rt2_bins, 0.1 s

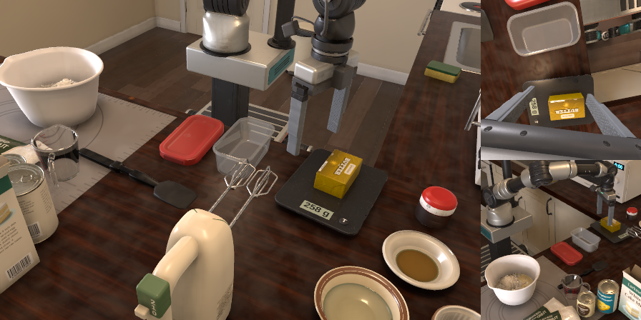R 416 407 109, 0 1 -100, -93 36 0, 114. Camera 1101 555 557, -73 -32 -60, -44 90 5

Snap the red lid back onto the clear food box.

0 129 108 128 128 129 105 27
